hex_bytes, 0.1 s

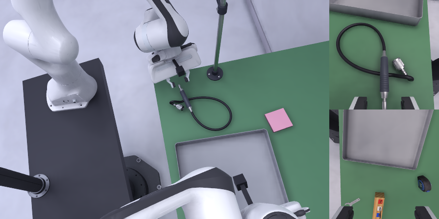R 133 727 8, 4 100 9, 95 -7 30, 80. L -44 928 512, 26 73 -63, -93 0 -38, 44. Camera 1008, -10 91 39, 99 11 0

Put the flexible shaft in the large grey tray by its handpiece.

8008008008008008000007FF803814800800800733
